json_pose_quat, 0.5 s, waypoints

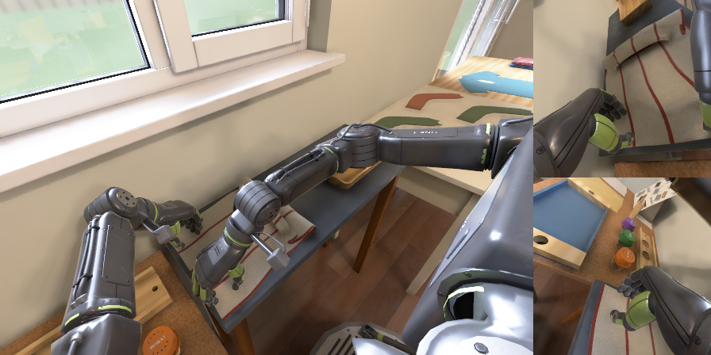R 380 254 26, -1 -1 -100, 26 97 -1, 34, tips 15 22 124, 21 71 125, 4 71 126, -12 72 121, -27 74 109. L 555 237 31, 1 0 -100, -26 97 0, 34, tips 15 -22 124, 21 -72 125, 4 -71 125, -13 -72 122, -27 -74 109. Base. Camera 133 339 532, 57 -51 -64, -69 -72 -4
{"right": {"position": [0.380, 0.254, 0.026], "rotation": [0.003, -0.129, -0.992, 0.004], "gripper": 0.034, "thumb": [0.015, 0.022, 0.124], "index": [0.021, 0.071, 0.125], "middle": [0.004, 0.071, 0.126], "ring": [-0.012, 0.072, 0.121], "little": [-0.027, 0.074, 0.109]}, "left": {"position": [0.555, 0.237, 0.031], "rotation": [0.006, -0.131, 0.991, -0.001], "gripper": 0.034, "thumb": [0.015, -0.022, 0.124], "index": [0.021, -0.072, 0.125], "middle": [0.004, -0.071, 0.125], "ring": [-0.013, -0.072, 0.122], "little": [-0.027, -0.074, 0.109]}, "base": [0.000, 0.000, 0.000]}

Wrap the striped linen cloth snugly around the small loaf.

{"right": {"position": [0.380, 0.255, 0.025], "rotation": [-0.001, -0.123, -0.992, 0.003], "thumb": [0.016, 0.022, 0.124], "index": [0.021, 0.072, 0.126]}, "left": {"position": [0.556, 0.247, 0.023], "rotation": [0.004, -0.131, 0.991, 0.001], "gripper": 0.035, "thumb": [0.015, -0.021, 0.124], "little": [-0.028, -0.074, 0.109]}, "base": [0.000, 0.000, 0.001]}
